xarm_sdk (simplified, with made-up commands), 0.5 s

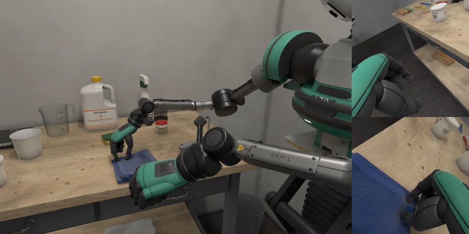R 572 -400 24, 2 0 -100, 100 8 2, 7, tips 14 31 125, 15 64 127, 6 43 74, -10 40 66, -21 39 60. L 551 -15 126, 14 -35 -92, -96 17 -21, 20, tips 15 -22 124, 15 -71 126, 6 -44 74, -10 -40 66, -22 -39 60. Camera 624 416 469, -30 -90 -33, -95 32 -1
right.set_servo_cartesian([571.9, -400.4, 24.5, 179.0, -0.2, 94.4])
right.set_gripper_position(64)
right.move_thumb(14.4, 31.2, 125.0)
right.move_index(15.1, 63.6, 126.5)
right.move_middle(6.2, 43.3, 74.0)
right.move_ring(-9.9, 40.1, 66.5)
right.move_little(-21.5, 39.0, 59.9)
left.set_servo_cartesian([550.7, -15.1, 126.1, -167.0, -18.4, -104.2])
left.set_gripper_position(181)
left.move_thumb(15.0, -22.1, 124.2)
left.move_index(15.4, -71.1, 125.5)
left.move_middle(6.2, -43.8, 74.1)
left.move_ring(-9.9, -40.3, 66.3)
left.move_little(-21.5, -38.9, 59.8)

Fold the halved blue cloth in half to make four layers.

right.set_servo_cartesian([563.9, -401.2, 18.3, 179.4, -0.3, 94.5])
right.set_gripper_position(0)
right.move_thumb(19.6, 69.2, 107.1)
right.move_index(22.8, 23.6, 106.1)
right.move_middle(6.2, 43.3, 71.1)
right.move_ring(-9.9, 40.1, 63.5)
right.move_little(-21.0, 39.0, 57.3)
left.set_servo_cartesian([551.4, -15.8, 125.8, -167.0, -18.4, -104.2])
left.move_thumb(15.2, -22.0, 124.2)
left.move_index(15.6, -70.8, 125.2)
left.move_middle(6.2, -43.8, 74.2)
left.move_ring(-10.0, -41.1, 65.8)
left.move_little(-21.2, -39.7, 59.2)
